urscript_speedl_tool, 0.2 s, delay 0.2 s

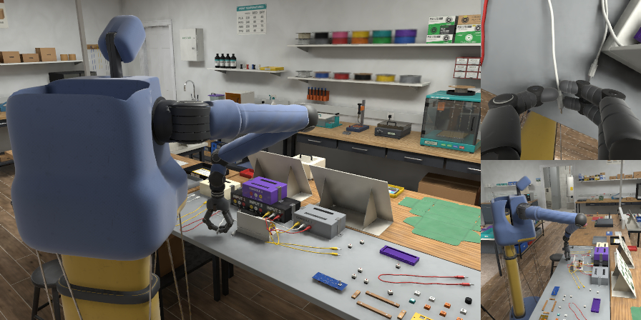R -115 855 1617, 0 100 0, 96 0 -26, 3, tips 0 -15 158, 15 6 160, -15 15 160. Base. Camera 890, 0 30 95, 100 1 0

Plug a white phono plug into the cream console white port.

speedl(in_tool([-0.012, -0.072, -0.257, 0.00, 0.00, 0.00]), a=5)
rq_move(254)
set_thumb([0.000, 0.000, 0.000])
set_index([0.000, 0.000, 0.000])
set_middle([0.000, -0.006, 0.003])
set_base([0.000, 0.000, 0.00])
